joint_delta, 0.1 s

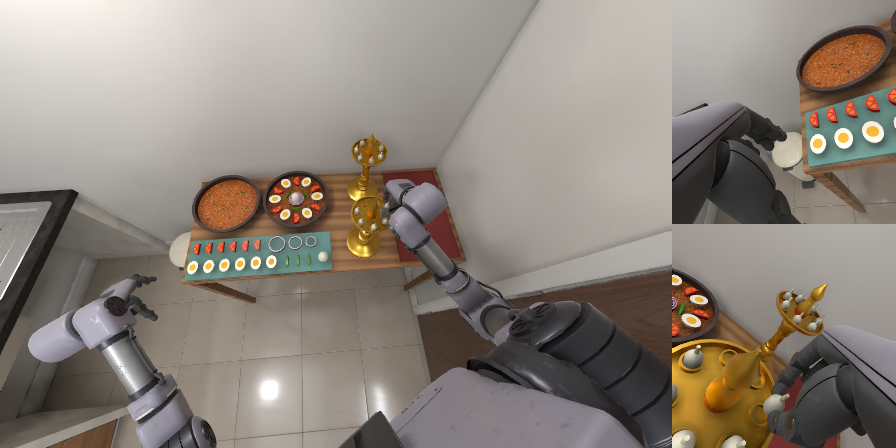R joints -7 23 131 1 -90 37, 412 -381 1119, 3 -1 -100, 89 -46 3, 4, tips 14 34 124, 22 61 125, 5 45 63, -12 42 56, -28 39 51. L joints 23 17 89 22 -79 -6, 583 361 1063, -7 -3 -100, -99 11 7, 96, tips 15 12 123, 26 -105 124, 5 -106 125, -16 -106 122, -40 -102 103. Torso joints 653. Base. Camera 210 -35 1744, 35 -24 -90, -57 -82 0

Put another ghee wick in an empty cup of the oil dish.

R498499498499504500496t502510497i499490497m500500500r500500500l500500500 Lt500500500 B500500500
